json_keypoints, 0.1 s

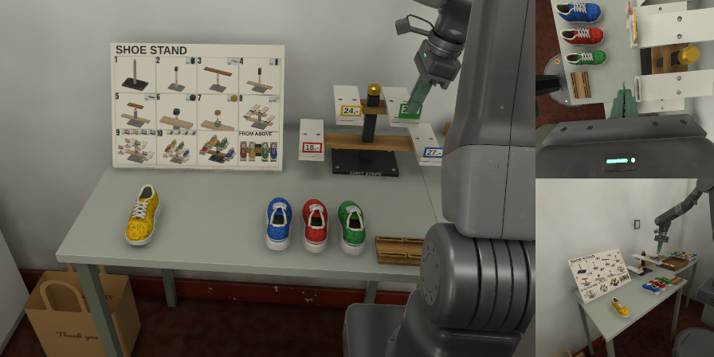R 560 -19 227, 1 26 -97, 100 -2 1, 2. Base. Camera -324 223 687, 80 5 -60, 6 -100 0
{"arm": {"points": [558.5, -50.2, 343.1, 548.8, -19.2, 227.1, 570.6, -19.6, 227.2]}, "base": [0.0, 0.0, 0.000]}

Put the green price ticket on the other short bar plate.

{"arm": {"points": [572.7, -56.1, 340.6, 563.4, -19.5, 226.3, 583.4, -19.7, 226.4]}, "base": [-0.1, 0.0, 0.000]}
